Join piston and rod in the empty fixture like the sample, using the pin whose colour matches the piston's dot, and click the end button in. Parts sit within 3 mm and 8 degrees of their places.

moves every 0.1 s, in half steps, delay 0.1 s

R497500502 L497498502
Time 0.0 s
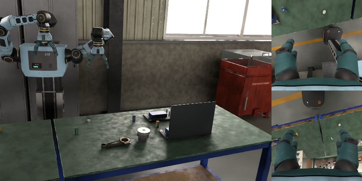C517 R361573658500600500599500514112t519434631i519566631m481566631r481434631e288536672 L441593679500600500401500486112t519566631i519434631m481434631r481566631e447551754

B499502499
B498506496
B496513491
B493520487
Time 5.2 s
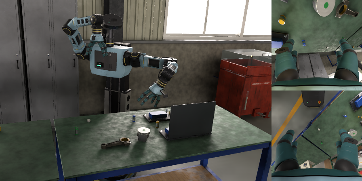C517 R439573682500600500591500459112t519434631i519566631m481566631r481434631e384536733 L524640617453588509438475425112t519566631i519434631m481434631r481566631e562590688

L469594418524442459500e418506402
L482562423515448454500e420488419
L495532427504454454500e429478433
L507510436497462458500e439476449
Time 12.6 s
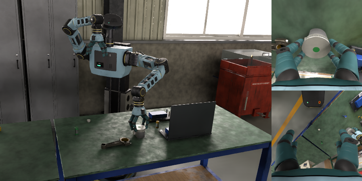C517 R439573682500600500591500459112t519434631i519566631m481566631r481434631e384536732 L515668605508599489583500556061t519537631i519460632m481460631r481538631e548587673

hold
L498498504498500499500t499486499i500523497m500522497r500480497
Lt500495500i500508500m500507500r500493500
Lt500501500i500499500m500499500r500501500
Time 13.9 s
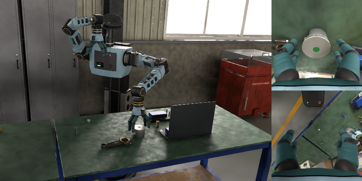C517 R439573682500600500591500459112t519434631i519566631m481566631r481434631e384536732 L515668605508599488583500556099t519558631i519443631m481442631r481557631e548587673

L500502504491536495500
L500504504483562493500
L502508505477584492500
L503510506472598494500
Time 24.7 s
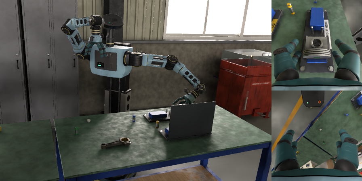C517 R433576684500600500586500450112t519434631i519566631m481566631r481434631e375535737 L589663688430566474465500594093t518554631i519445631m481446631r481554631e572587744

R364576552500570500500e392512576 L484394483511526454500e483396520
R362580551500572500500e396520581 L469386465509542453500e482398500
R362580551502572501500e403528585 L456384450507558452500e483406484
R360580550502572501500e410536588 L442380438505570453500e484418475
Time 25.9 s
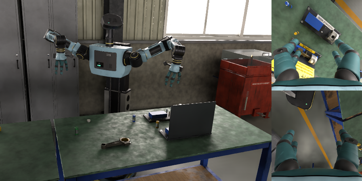C517 R367615707502600499485499401112t519434631i519566631m481566631r481434631e333566779 L566609664495600505564499577093t518554631i519445631m481446631r481554631e565556737

R360580555503574504500 L482466483490524493500
R361580553503574504500 L490482493495514497500
R359580552503574504500 L495490497
R361580553503572504500 L498496499
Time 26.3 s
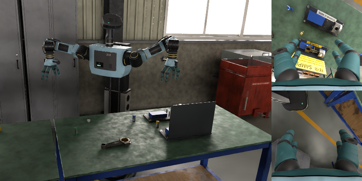C517 R345628715502600499447500415112t519434631i519566631m481566631r481434631e331582792 L562603661500600500574500567093t518554631i519445631m481446631r481554631e565556736

R366578552503570504500
R383568547503560504500
R406552536502546505500
R434534526502532505500
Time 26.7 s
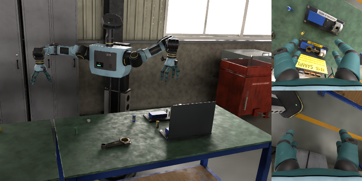C517 R325640723502600500420501440112t519434631i519566631m481566631r481434631e333590799 L562603660500600500575500566093t518554631i519445631m481446631r481554631e565556736

R458520516500520504500
R477510510501512503500
R488504505
hold
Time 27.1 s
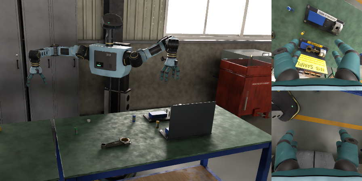C517 R318644725500600500413500450112t519434631i519566631m481566631r481434631e334591800 L562603660500600500575500566093t518554631i519445631m481446631r481554631e565556736

hold
hold
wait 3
R501498503 L504500502
hold
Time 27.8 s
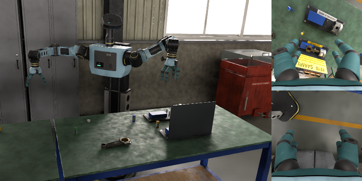C517 R318644725500600500413500451112t519434631i519566631m481566631r481434631e334591800 L562603660500600500575500566093t518554631i519445631m481446631r481554631e565556736

hold
hold
hold
B500500502
B500500506
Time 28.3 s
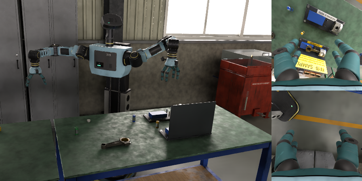C517 R318644725500600500413500451112t519434631i519566631m481566631r481434631e334591800 L563603661500600500575500566093t518554631i519445631m481446631r481554631e566556737

B500501513
B500501520
B500502527
B500502533
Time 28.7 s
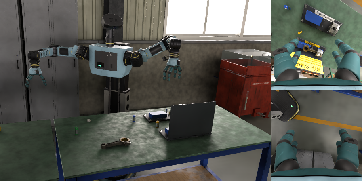C517 R320644717500600500416500446112t519434631i519566631m481566631r481434631e332591793 L569603666500600500571500570093t518554631i519445631m481446631r481554631e567556742

B500503540
B500503546
L501500503 B500503552
B499503558
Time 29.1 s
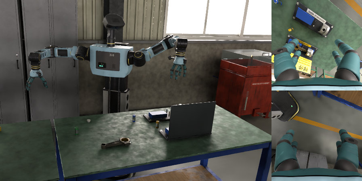C517 R329644699500600500424500435112t519434631i519566631m481566631r481434631e331591775 L582603681500600500561500579093t518554631i519445631m481446631r481554631e571556757

B499504563
B500505567
B500505571
B499505576
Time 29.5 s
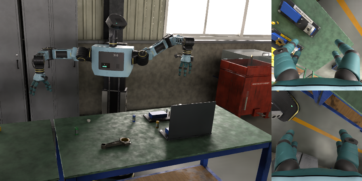C517 R347644675500600500438500422112t519434631i519566631m481566631r481434631e334591750 L598603707500600500544500590093t518554631i519445631m481446631r481554631e572556778

B499505579
B500505581
B500505583
B499505585
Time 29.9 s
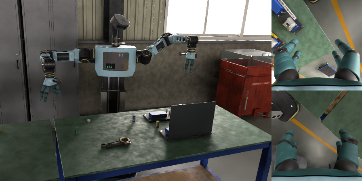C517 R374644650500600500459500409112t519434631i519566631m481566631r481434631e344591720 L611603741500600500522500598093t518554631i519445631m481446631r481554631e569556805

B499505586
B499505586
B499505586
B500506586
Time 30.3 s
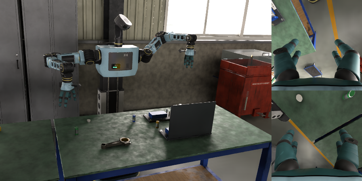C517 R409644632499600500483500401112t519434631i519566631m481566631r481434631e361591692 L614603780500600500496500600093t518554631i519445631m481446631r481554631e557556831

B500506585
B499505582
B499505579
B500505577
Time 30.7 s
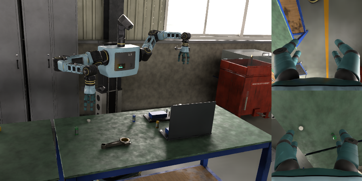C517 R446644623499600500507500400112t519434631i519566631m481566631r481434631e385591670 L609603817500600500472500596093t518554631i519445631m481446631r481554631e541556852

B500504574
B499504570
B499504565
B500504560
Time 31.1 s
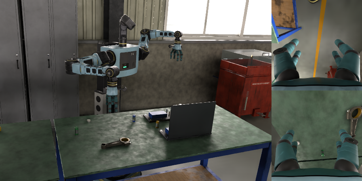C517 R478644623499600500528500404112t519434631i519566631m481566631r481434631e409591656 L597603847500600500453500588093t518554631i519445631m481446631r481554631e523556867

B500503554
B500503549
B500503543
B500503537
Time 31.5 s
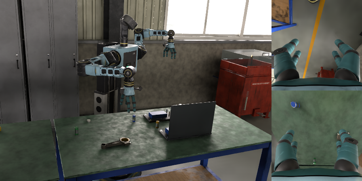C517 R500644627499600500542500409112t519434631i519566631m481566631r481434631e427591649 L585603866500600500440500580093t518554631i519445631m481446631r481554631e509556875

B500502530
B500501523
B500501516
B500501510
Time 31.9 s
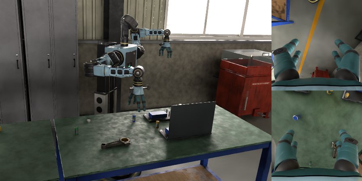C517 R511644631500600500549500413112t519434631i519566631m481566631r481434631e436591647 L578603875500600500434500575093t518554631i519445631m481446631r481554631e502556878

hold
hold
hold
R491508479t500503500i500497500m500497500r500503500
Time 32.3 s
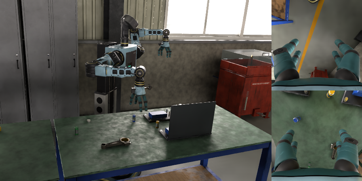C517 R512644631500600500549500413112t519434631i519566631m481566631r481434631e437591647 L577603876500600500434500575093t518554631i519445631m481446631r481554631e501556879

R482518452t500510501i500492501m500492501r500508501
R470532416t500508503i500487504m500487504r500513504
R460544386t500503500i500497500m500497500r500503500
R452552368t500502499i500498499m500498499r500502499
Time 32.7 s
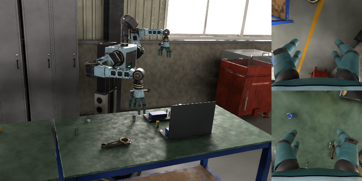C517 R508648620500600500549501413099t519442633i519557633m481557633r481443633e437592647 L577603876500600500434500575093t518554631i519445631m481446631r481554631e501556879

R449556358t500500498i500502498m500502498r500498498
R448558359t500502499i500499499m500499499r500501499
R450558363t500503499i500497499m500497499r500503499
R455560375e567490481 Le500500500
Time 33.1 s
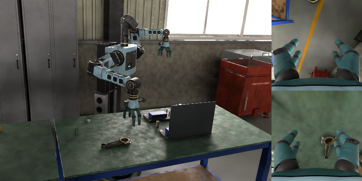C517 R500658598500600502549502413097t519444631i519557632m481557632r481443632e443588645 L577603876500600500434500575093t518554631i519445631m481446631r481554631e501556879

R462562387496502498500t500504501i500494501m500494501r500506501
R471560417t500516501i500476501m500476501r500524501
R482554448t500500501i500499500m500499500r500501500
R491540475t500497499i500504499m500504499r500496499
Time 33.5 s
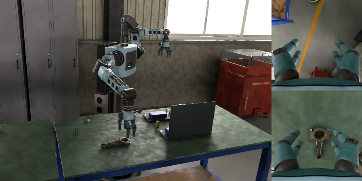C517 R495667583500600501548501412072t519454632i519543633m481543633r481457633e454589643 L577603875500600500434500575093t518554631i519445631m481446631r481554631e501556879

R497526489
R499514497
hold
hold
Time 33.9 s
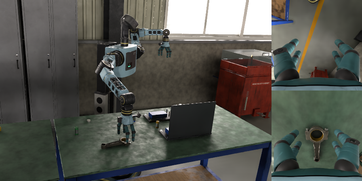C517 R495671581500600500548500412091t519446631i519554631m481554631r481446631e457590642 L577603876500600500434500575093t518554631i519445631m481446631r481554631e501556879

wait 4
R499498502
hold
hold
R496512500
R490526497
R490532497
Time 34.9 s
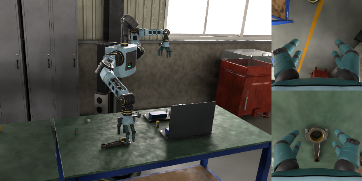C517 R495672581500600500548500412092t519446631i519554631m481554631r481446631e457591642 L577603876500600500434500575093t518554631i519445631m481446631r481554631e501556879

R492532498
R496524500
R497516501
hold
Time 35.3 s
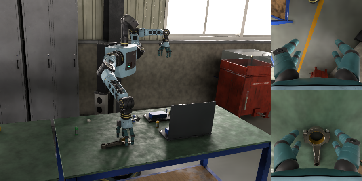C517 R494677581500600500548500412092t519446631i519554631m481554631r481446631e459593642 L577603876500600500434500575093t518554631i519445631m481446631r481554631e501556879

hold
hold
hold
R497502501
R497506501501498503500
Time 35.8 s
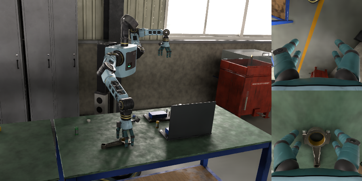C517 R494678580500600500548500412092t519446631i519554631m481554631r481446631e460593642 L577603876500600500434500575093t518554631i519445631m481446631r481554631e501556879

hold
hold
R498500499500500500500
hold
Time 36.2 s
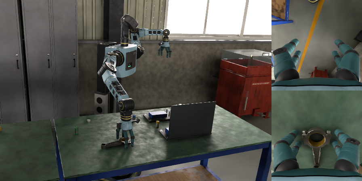C517 R494678580499600500549501413092t519446631i519554631m481554631r481446631e461593642 L577603876500600500434500575093t518554631i519445631m481446631r481554631e501556879

R499498502
hold
hold
hold
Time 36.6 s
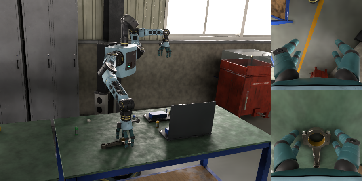C517 R494678580499600500549501413092t519446631i519554631m481554631r481446631e461593642 L577603876500600500434500575093t518554631i519445631m481446631r481554631e501556879

Rt500512500i500489500m500489500r500511500
Rt500513500
Rt500512500i500489500m500489500r500511500
Rt500511500i500489500m500489500r500511500
Rt500501500i500494500m500494500r500506500
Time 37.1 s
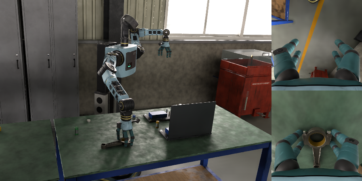C517 R494678580499600500549501413070t519458631i519544631m481544631r481457631e461593642 L577603876500600500434500575093t518554631i519445631m481446631r481554631e501556879

Rt500510499i500486499m500486499r500513499
Rt500519498i500472496m500472496r500527496
Rt500527495i500461491m500461491r500538491
R497486501
R499464502
R503442511498492499500r500536492
R511426526498476499500
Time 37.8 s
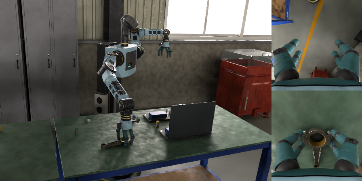C517 R494676580499600500549501413067t519460630i519543631m481542631r481459631e458592642 L577603875500600500434500575093t518554631i519445631m481446631r481554631e501556879

R525424552500454500500
R540426575500430500500
R550438594499412502500
R558452605500402500500
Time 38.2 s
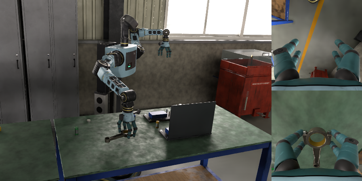C517 R498665588500600500570500429067t519460630i519543631m481542631r481459631e448589644 L577603875500600500434500575093t518554631i519445631m481446631r481554631e501556879

R559466610500396500500
R559474610500394500500
R558478612500394500500
R558482612501394503500
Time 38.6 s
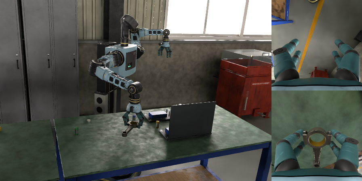C517 R507660605500600499598500478067t519460630i519543631m481542631r481459631e443589645 L577603875500600500434500575093t518554631i519445631m481446631r481554631e501556879

R560482613502394501500
R560482613502394501500
R560482613500396500500
R557482614500394500500
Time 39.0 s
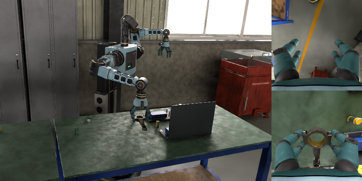C517 R517658623500600500593500536067t519460630i519543631m481542631r481459631e446588644 L577603875500600500434500575093t518554631i519445631m481446631r481554631e501556879

R557482614500394500500
R558482612500394500500e549484492
R558484612500396500500e558482492
R558484612501396498500e562478494
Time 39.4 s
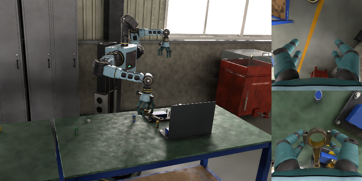C517 R527656641500600499558501582066t519460630i519543631m481542631r481459631e453586643 L577603876500600500434500575093t518554631i519445631m481446631r481554631e501555879

R557488611501396498500
R557490611501396498500
R555498606500402500500
R550506594500412500500
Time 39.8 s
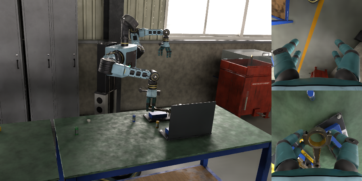C517 R536654658500600499503501600066t519460630i519543631m481542631r481459631e465584642 L577603876500600500434500575093t518554631i519445631m481446631r481554631e501556879

R538516574501430498500
R522526548501454498500
R511528526
R502522510501490498500
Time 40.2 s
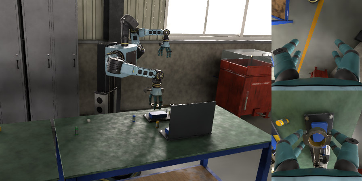C517 R543658670499600499466501594066t519460630i519543631m481542631r481459631e474584643 L577603876500600500434500575093t518554631i519445631m481446631r481554631e501556879

R498514504e508500502
R497506501e502496501
hold
hold
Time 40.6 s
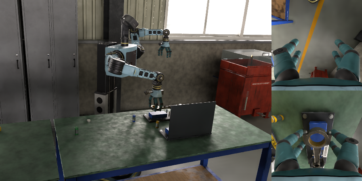C517 R543661670500600499464501593066t519460630i519543631m481542631r481459631e475584643 L577603876500600500434500575093t518554631i519445631m481446631r481554631e501556879

hold
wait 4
R497498501
R496498500501500498500
hold
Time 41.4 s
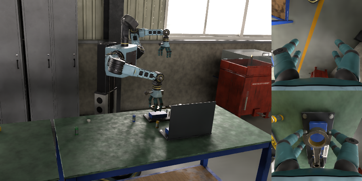C517 R543661670500600499464500593066t519460630i519543631m481542631r481459631e475584643 L577603876500600500434500575093t518554631i519445631m481446631r481554631e501556879

Rt499524496i501461491m501462491r501535492
Ri501461491m501462491r501535492
Ri501461491m501462491r501535492
R500498500501500498500i501461491m501462491r501536492
R503514504503500495500i501461491m501462491r501536492
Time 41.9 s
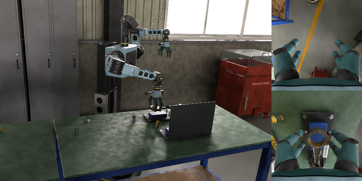C517 R543661670500600500464500593066t519460630i519543631m481543631r481459631e475584643 L577603876500600500434500575093t518554631i519445631m481446631r481554631e501556879

R506532506505500491500i501461491m501462491r501535492
R511540508506500489500i501461491m501462491r501536491
R518538509503500490500i501462491m501462491r501536491
R523524512502500492500i501462491m501462491r501536491
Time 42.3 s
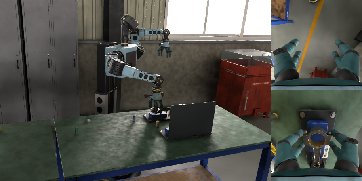C517 R545667671504600502464500593066t519460630i519543631m481543631r481459631e476586643 L577603876500600500434500575093t518554631i519445631m481446631r481554631e501556879

R526512511i501461491m501462491r501536491
R524502510i501461491m501462491r501536491
R519500508i501462491m501462491r501536491
R511500506i501462491m501462491r501536491
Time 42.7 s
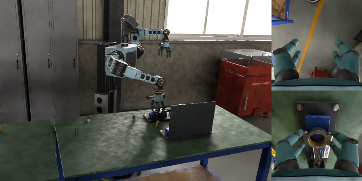C517 R549668673505600502464500593066t519460630i519543631m481543631r481459631e480587644 L577603876500600500434500575093t518554631i519445631m481446631r481554631e501556879

R505500503i501462491m501462491r502536491
Ri502462491m502462491r502536491
R500500500i502462491m502462491r502535491
Ri502462491m502462491r502535491
Ri502462491m502462491r502536491
Ri502462491m502462491r502536491
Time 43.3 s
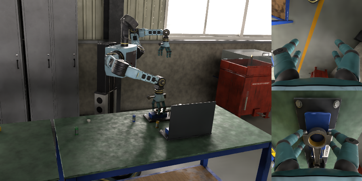C517 R550668673505600502464500593066t519460630i519543631m481543631r481459631e481587645 L577603876500600500434500575093t518554631i519445631m481446631r481554631e501556879

Ri502462491m502462491r502536491
R504500502i502462491m502462491r502535491
R513498505i502462491m502462491r502535491
R520498508i502462491m502462491r502535491
R524498510i502462491m502462491r502536491
R522498509i502462491m502462491r502536491
